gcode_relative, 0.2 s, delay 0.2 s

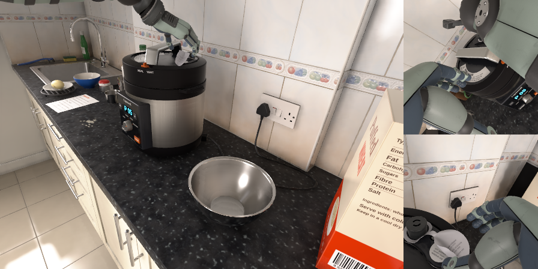R 727 -144 374, 48 33 -81, 56 -83 0, 58, tips 13 5 104, 18 77 105, 3 75 105, -10 76 102. L 468 -31 496, 0 0 -100, -100 0 0, 81, tips 13 10 103, 18 -89 104, 3 -89 105, -11 -90 102. Camera 291 -688 490, 61 62 -50, 73 -68 5

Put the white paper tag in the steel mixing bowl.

T1 G91 G1 X4.7 Y2.5 Z-7.0 A0.0 B0.0 C0.0 S43.8
T1 M100 (thumb) 0.1 3.9 0.0
T1 M100 (index) 0.0 -2.6 0.0
T1 M100 (middle) 0.0 -3.2 0.0
T1 M100 (ring) 0.0 -3.5 0.0
T2 G91 G1 X0.0 Y-0.3 Z0.5
